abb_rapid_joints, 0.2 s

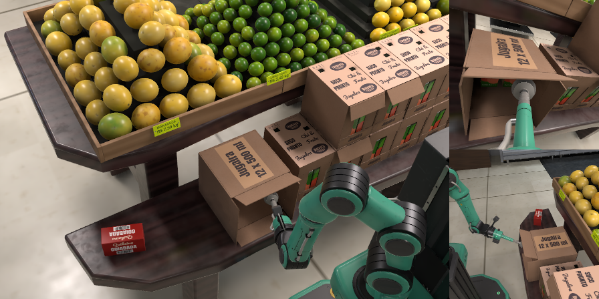R joints 48 5 42 126 65 -67 152, 114 -405 211, -34 -87 -34, -91 22 36, 40. Torso joints 438. Camera 729 324 1484, -35 -57 -75, -87 50 2
MoveAbsJ [48.2,5.4,42.5,126.3,65.3,-67.5,152.0], vmax, fine, tool0;
g_MoveTo 40.0;
Set_torso [437.8];

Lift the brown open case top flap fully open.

MoveAbsJ [43.9,6.8,43.1,125.1,68.3,-68.4,152.6], vmax, fine, tool0;
